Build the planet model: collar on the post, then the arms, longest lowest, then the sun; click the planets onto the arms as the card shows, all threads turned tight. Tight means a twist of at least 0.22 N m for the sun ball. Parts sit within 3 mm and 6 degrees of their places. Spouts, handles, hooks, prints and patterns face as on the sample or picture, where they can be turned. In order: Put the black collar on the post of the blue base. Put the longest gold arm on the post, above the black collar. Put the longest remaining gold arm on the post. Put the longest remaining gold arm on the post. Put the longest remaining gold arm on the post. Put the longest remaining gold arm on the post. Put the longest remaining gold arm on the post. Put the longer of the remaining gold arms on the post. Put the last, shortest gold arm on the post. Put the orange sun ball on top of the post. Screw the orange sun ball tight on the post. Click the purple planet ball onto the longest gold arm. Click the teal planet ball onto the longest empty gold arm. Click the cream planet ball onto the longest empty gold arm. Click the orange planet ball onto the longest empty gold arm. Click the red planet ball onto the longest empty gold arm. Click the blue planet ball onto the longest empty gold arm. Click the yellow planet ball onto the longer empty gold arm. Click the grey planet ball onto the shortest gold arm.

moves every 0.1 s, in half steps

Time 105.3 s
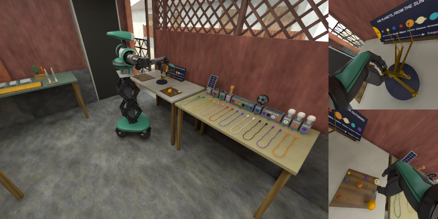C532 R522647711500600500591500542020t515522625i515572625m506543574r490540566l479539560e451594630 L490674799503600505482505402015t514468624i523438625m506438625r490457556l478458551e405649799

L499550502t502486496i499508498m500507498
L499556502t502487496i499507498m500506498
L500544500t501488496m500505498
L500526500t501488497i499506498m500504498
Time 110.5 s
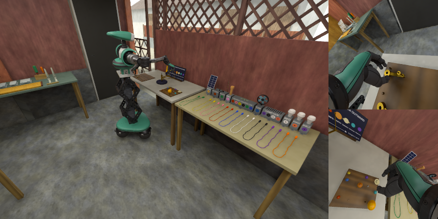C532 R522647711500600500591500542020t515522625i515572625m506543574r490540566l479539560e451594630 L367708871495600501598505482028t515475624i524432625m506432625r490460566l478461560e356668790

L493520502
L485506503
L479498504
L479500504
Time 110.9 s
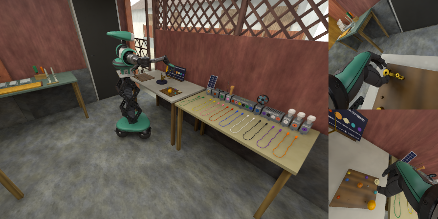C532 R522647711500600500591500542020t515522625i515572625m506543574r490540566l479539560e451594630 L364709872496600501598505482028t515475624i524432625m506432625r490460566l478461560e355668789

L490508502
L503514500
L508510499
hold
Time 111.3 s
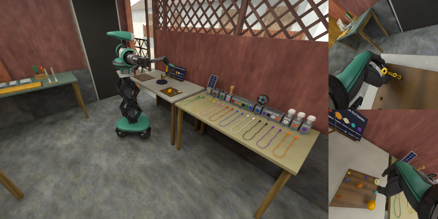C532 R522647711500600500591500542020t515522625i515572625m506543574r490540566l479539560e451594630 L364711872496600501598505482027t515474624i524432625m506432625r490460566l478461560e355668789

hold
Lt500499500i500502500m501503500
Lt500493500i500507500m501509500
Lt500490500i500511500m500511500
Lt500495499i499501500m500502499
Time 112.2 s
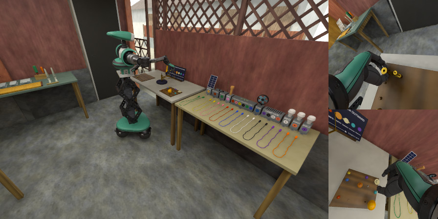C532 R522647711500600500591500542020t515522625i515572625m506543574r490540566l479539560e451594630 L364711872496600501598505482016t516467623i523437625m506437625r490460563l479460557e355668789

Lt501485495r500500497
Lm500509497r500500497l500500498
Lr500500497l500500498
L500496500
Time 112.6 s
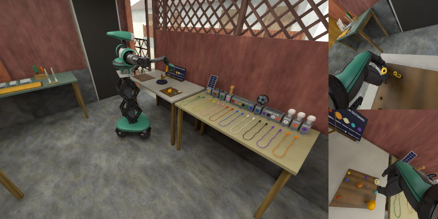C532 R522647711500600500591500542020t515522625i515572625m506543574r490540566l479539560e451594630 L364711872496600501598505482015t516468624i524437625m506438625r490460560l479460554e355668789

L498474499501504498500t500484495r500499497l500499498
L503452497503510497500
L523448485501522498500e479500488
L547458471500532500500r500499499l500499498e480500481
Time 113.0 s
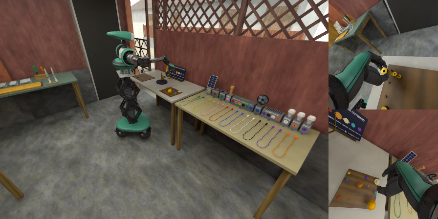C532 R522647711500600500591500542020t515522625i515572625m506543574r490540566l479539560e451594630 L366704871497600503597503475015t515468624i524437625m506438625r490459557l478459552e353668788

L566468461500538500500e471498484
L575476455498538499500e468496492
L579480453498538499500r499499499e474496494
L579480453498540499500
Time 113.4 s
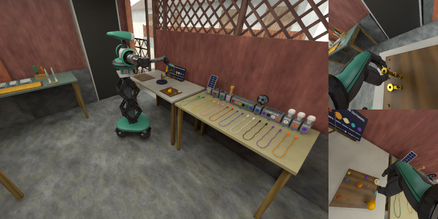C532 R522647711500600500591500542020t515522625i515572625m506543574r490540566l479539560e451594630 L378698863498600503588503453015t515468624i524437625m506438625r490458557l478458551e347668785

L579478453498540499500
L579480453498538499500
L579480453500538497500
L579478453500538497500
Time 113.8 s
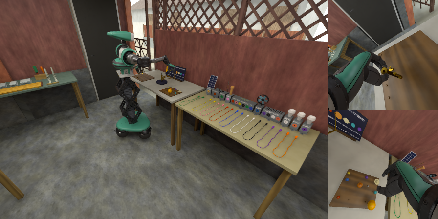C532 R522647711500600500591500542020t515522625i515572625m506543574r490540566l479539560e451594630 L394694854499600503572503430015t515468624i524437625m506438625r490458556l478458551e347668784

L578478452498540499500e506502508
L576478454498540499500e510502513
L578480455498538499500
L578478455500538497500
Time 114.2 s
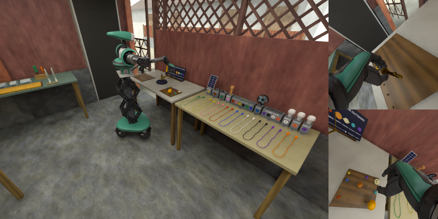C532 R522647711500600500591500542020t515522625i515572625m506543574r490540566l479539560e451594630 L411689844501600503549502413015t515468624i524437625m506438625r489458556l478458551e350668785

L579480453500538500500
L579478453498538499500
L578478455498538499500
L576478454500540497500
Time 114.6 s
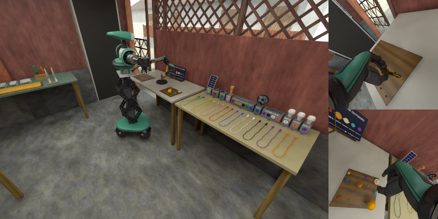C532 R522647711500600500591500542020t515522625i515572625m506543574r490540566l479539560e451594630 L429684834503600502521502402015t515468624i524437625m506438625r489458556l478458551e356668787

L576480454500540497500e533498517
L579478453498538499500
L578478455498538499500
L578478455498538499500
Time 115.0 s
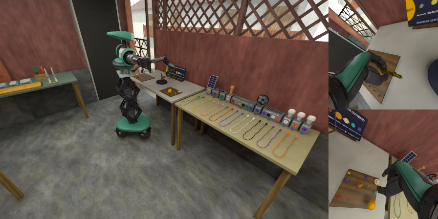C532 R522647711500600500591500542020t515522625i515572625m506543574r490540566l479539560e451594630 L444680825504600501496502400015t515468624i524437625m506438625r489458556l478458551e364668790

L578480455500538497500
L578478455500538497500
L578478455500540497500
L578478455498540499500e550486515
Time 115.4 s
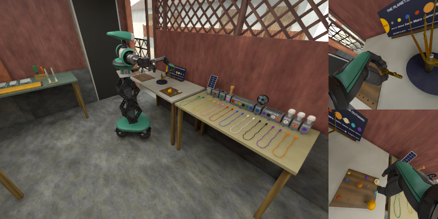C532 R522647711500600500591500542020t515522625i515572625m506543574r490540566l479539560e451594630 L460676816505600500469502405015t515468624i524437625m506438625r489458556l478458551e374666791

L579478453498538499500e551482539
L578478455498538499500e552474560
L574480457500534497500e552470563
L567484459498528499500e550466553
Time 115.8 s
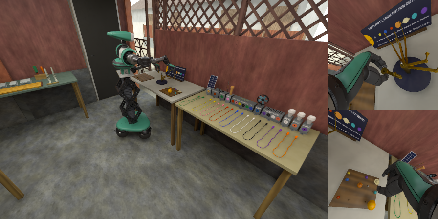C532 R522647711500600500591500542020t515522625i515572625m506543574r490540566l479539560e451594630 L478671805505600499442502419015t515468624i524437625m506438625r489458556l478458551e385661801

L553490466498518499500e542470537
L537494473e532476524
L520500485e517488511
L507500495
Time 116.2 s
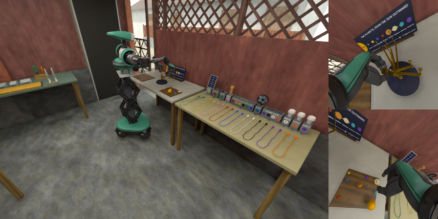C532 R522647711500600500591500542020t515522625i515572625m506543574r490540566l479539560e451594630 L487670800505600499436502424015t515468624i524437625m506438625r489458556l478458551e392656806

hold
hold
hold
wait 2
L501500498
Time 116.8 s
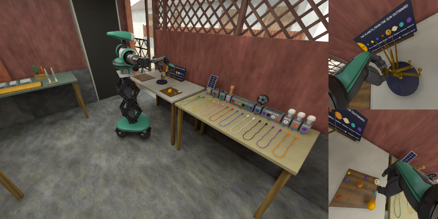C532 R522647711500600500591500542020t515522625i515572625m506543574r490540566l479539560e451594630 L487670799505600498436502423015t515468624i524437625m506438625r489458556l478458551e392656806

L507500498504502501500
L510500498509502502500
L511500496510500500500
L511502496510500500500
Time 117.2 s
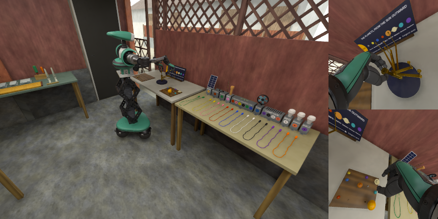C532 R522647711500600500591500542020t515522625i515572625m506543574r490540566l479539560e451594630 L488670799505600503435505424015t515468624i524437625m506438625r489458556l478458551e394655806

L510504498509500502500
L507506498
L503508497503500500500
L500510500
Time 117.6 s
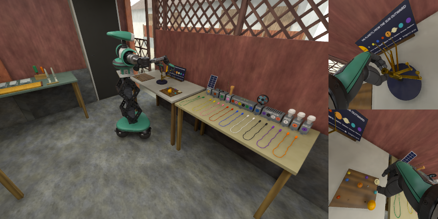C532 R522647711500600500591500542020t515522625i515572625m506543574r490540566l479539560e451594630 L490671799504600507435508424015t515468624i524437625m506438625r489458556l478458551e396655805

L499512502
L499512502
L500512500
L500508500
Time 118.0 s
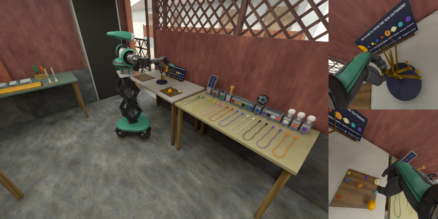C532 R522647711500600500591500542020t515522625i515572625m506543574r490540566l479539560e451594630 L490674799504600507435508424015t515468624i524438625m506438625r489458556l478458551e395655805

hold
L500500500
hold
hold
L500516500t499486496i499507498m500507497r500499500
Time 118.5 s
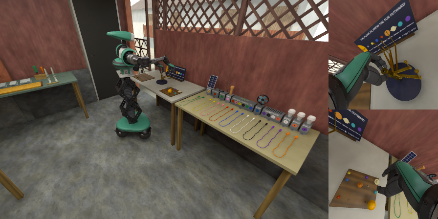C532 R522647711500600500591500542020t515522625i515572625m506543574r490540566l479539560e451594630 L490674799504600507435508424015t515468624i524438625m506438625r489458556l478458551e394655805

L498532499t499488496i499506498
L497538500t500489497i499505499m500506498
L498530499t501490497
L498516499i499504499
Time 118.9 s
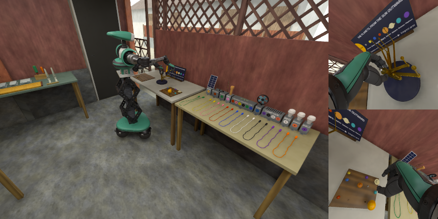C532 R522647711500600500591500542020t515522625i515572625m506543574r490540566l479539560e451594630 L490680799504600507435508424016t514468624i524437625m506437625r490457556l478458551e393657804

Lt501491498m500506498
Lt501492498
L499506502
Lt501494498i499504499m500505498
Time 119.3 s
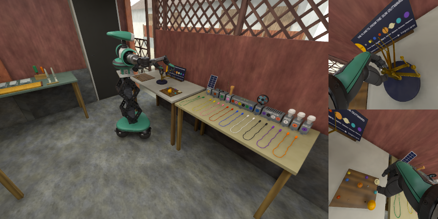C532 R522647711500600500591500542020t515522625i515572625m506543574r490540566l479539560e451594630 L490681799505600507435509424016t514468624i524437625m506437626r490457556l478458551e392657804

L500504500t500498500i500501500m500502500
L500502500t500501500i500499500m500499500
Lt500501500i500498500m500498500
L498498499t500501500i500498500m500498500
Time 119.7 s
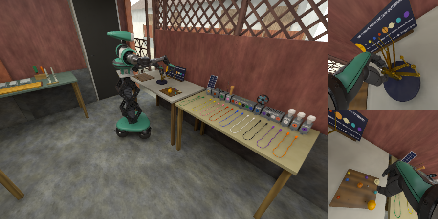C532 R522647711500600500591500542020t515522625i515572625m506543574r490540566l479539560e451594630 L490681799504600507435508424019t514470624i524436625m506436626r490457556l478458551e392657804

L498494499t500502500i500497500m500497500
L496488502t500503500i500497500m500497500
L482478516
L463474529500496500500t501503500m500498500r500502503l500501504
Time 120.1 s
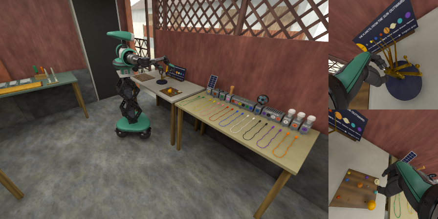C532 R522647711500600500591500542020t515522625i515572625m506543574r490540566l479539560e451594630 L488678801504600507435508424025t514473624i524432625m506432626r490457556l478458551e392657805

L439488540500482500500r500503503l500501503e460512527
L422506542500470500500r500502506l501503504
L415518544500464500500t501501500i500499500l501501504
L414520546498462499500r500500504
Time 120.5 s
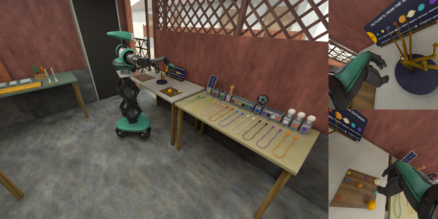C532 R522647711500600500591500542020t515522625i515572625m506543574r490540566l479539560e451594630 L472679809504600508452508412028t515474624i524432625m506431626r490460562l478461556e382660809

L414522546500460500500l500500503
L412520545500460500500r500500502
L412520545500460500500r500500502l500500502
L412520547500460500500r500500502
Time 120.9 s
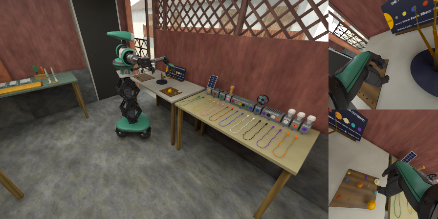C532 R522647711500600500591500542020t515522625i515572625m506543574r490540566l479539560e451594630 L456683817503600508475508404028t515474624i524431625m506431626r490460564l478461558e369664809

L414522546500460500500l501500501
L414520546500460500500e439510476
L414520546500460500500e439516445
L414520546500460500500e444516426
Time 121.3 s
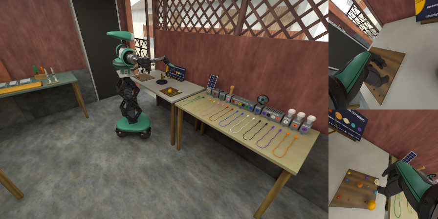C532 R522647711500600500591500542020t515522625i515572625m506543574r490540566l479539560e451594630 L438687827501600507503507400028t515474624i524431625m506431626r490460566l479461559e356666804

L412522545500460500500e449510443
L412520545502460501500
L412522547502462501500
L412522547500462500500
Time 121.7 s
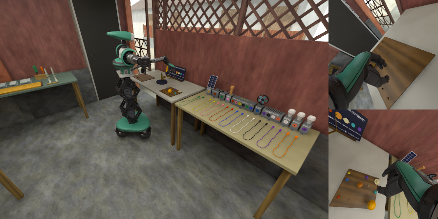C532 R522647711500600500591500542020t515522625i515572625m506543574r490540566l479539560e451594630 L420692836499600507530507405028t515474624i524431625m506431626r490460566l479461559e346667796

L414520546500460500500e457494486
L414518546501460498500e460490496
L414518546501460498500e463490495
L415520547500462500500e470492489
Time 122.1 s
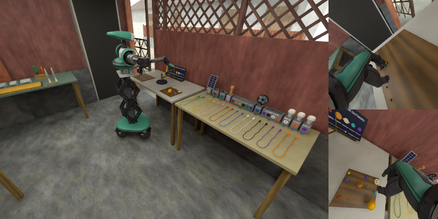C532 R522647711500600500591500542020t515522625i515572625m506543574r490540566l479539560e451594630 L400696847499600507559506419028t515474624i524431625m506431626r490460566l479461559e337665794

L421520544500464500500e479496485
L428516537500468500500e484496487
L443512529500474500500
L462508521500482500500
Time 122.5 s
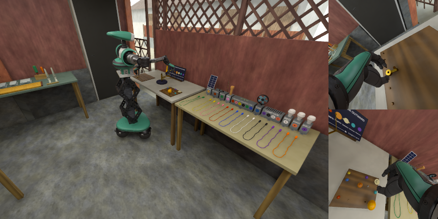C532 R522647711500600500591500542020t515522625i515572625m506543574r490540566l479539560e451594630 L386700854498600506574506433028t515474624i524431625m506431626r490460566l479461559e333664791

L481504510
hold
hold
L500500500
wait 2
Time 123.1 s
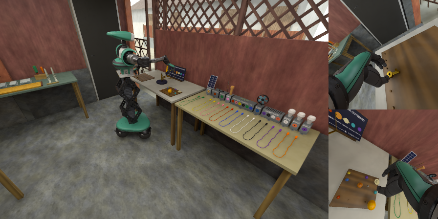C532 R522647711500600500591500542020t515522625i515572625m506543574r490540566l479539560e451594630 L385700855497600506576506435028t515474624i524431625m506431626r490460566l479461559e333664790

hold
L500524500497498500500
L499548502
L499554502497498500500
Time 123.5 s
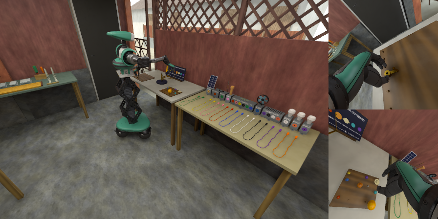C532 R522647711500600500591500542020t515522625i515572625m506543574r490540566l479539560e451594630 L384707855497600504576505435028t515474624i524431625m506431626r490460566l479461559e333664790

L498542499
L500524500
L500508500
hold
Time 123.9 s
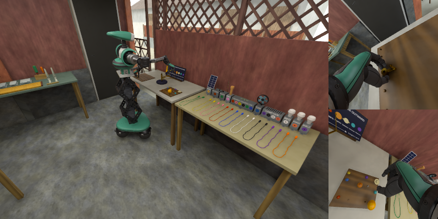C532 R522647711500600500591500542020t515522625i515572625m506543574r490540566l479539560e451594630 L384711854497600504576505436028t515474624i524431625m506432625r490460566l479461559e334664789

Lt500499501i500502500m500503500
Lt500494501i500508500m500509500
Lt500490500i500511500m500510500
Lt501493498i500503499m500503498
Lt501485496i499504498m500505497r500500497l500500498
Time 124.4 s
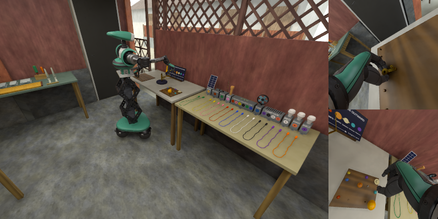C532 R522647711500600500591500542020t515522625i515572625m506543574r490540566l479539560e451594630 L385710854497600504576505436018t515471625i524439626m506439626r490460566l479461559e334664789

Lt502480493i499506497m500508495l501500497
L499502502500500500500t501483495r500500497
Li499508498r500500497l501499497
hold
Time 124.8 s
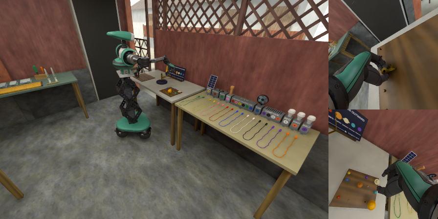C532 R522647711500600500591500542020t515522625i515572625m506543574r490540566l479539560e451594630 L385711855497600504576504436016t515469624i524438625m506438625r490460562l479460556e334664788

Lr500500497l500500498
Lr500499497l500500498
L501498498
L512482492500504500500r500499497l500499498e498500506
L529464483501510498500e501500508
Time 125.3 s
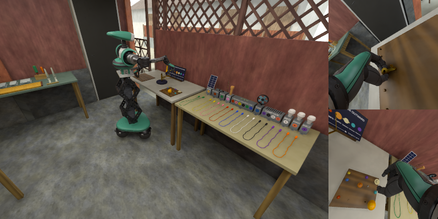C532 R522647711500600500591500542020t515522625i515572625m506543574r490540566l479539560e451594630 L385710854497600504576504435016t515469624i524438625m506438625r490459558l479460553e334664789

L555456470501518498500e512504510
L577458457500524500500t502484495r500499499l500499499e528508513
L590462449500526500500e540510514
L594462448498528499500e547510515
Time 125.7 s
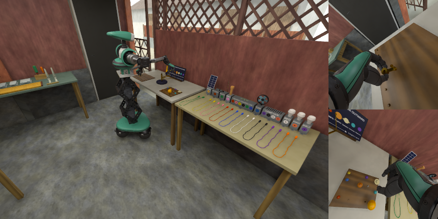C532 R522647711500600500591500542020t515522625i515572625m506543574r490540566l479539560e451594630 L397702847498600505567505426016t515469624i524438625m506438625r490458557l478459552e339666791

L596460449498530499500m499509497r500499499l500499499
L594460448498530499500e561510498
L593460449498528499500e569510482
L594462448498528499500e574508472
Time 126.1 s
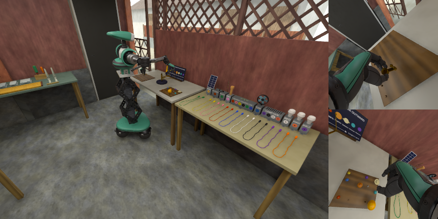C532 R522647711500600500591500542020t515522625i515572625m506543574r490540566l479539560e451594630 L417694837500600504550504414015t515469624i524438625m506439625r490457556l478458551e351668791

L594462448500528500500e573504477
L594462448500530500500e572498481
L594460450498530499500e571494486
L594460450500528497500e571490488
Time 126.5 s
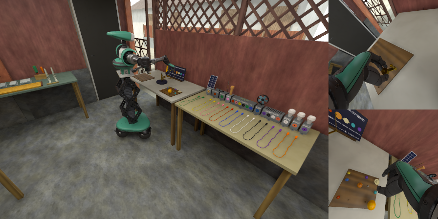C532 R522647711500600500591500542020t515522625i515572625m506543574r490540566l479539560e451594630 L439684825501600504528504404015t515469624i524438625m506439625r490457556l478458551e366668787

L593462449500528497500
L594462448498528499500
L594462448498530499500e571480504
L594460448498530499500e572474512
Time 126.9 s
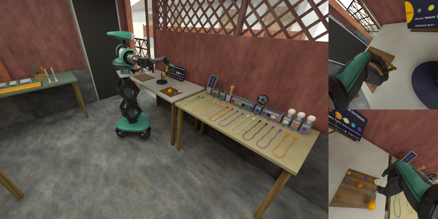C532 R522647711500600500591500542020t515522625i515572625m506543574r490540566l479539560e451594630 L459676814502600503508503400015t515469624i524438625m506439625r490457556l478458551e381664787

L594460450498530499500e571470517
L593460452498528499500e572462522
L589466454498524499500e568458530
L581472460498520499500e563456536
